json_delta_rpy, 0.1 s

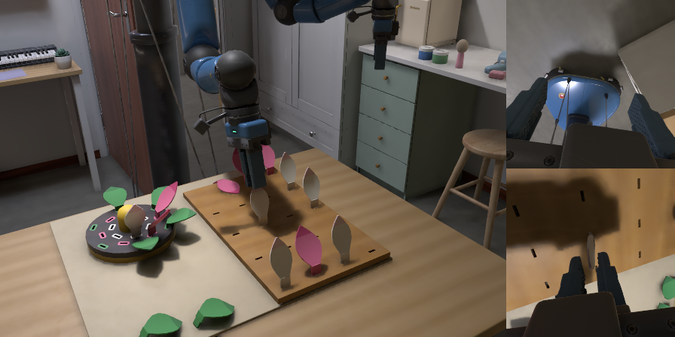R 313 -619 109, 19 -22 -96, 62 -73 29, 18. L 571 22 191, 0 0 -100, 0 -100 0, 94. Base. Camera 488 -1477 581, -18 87 -45, 98 19 -3

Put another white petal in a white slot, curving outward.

{"right": {"position": {"x": 1.3, "y": -1.2, "z": -5.7}}}
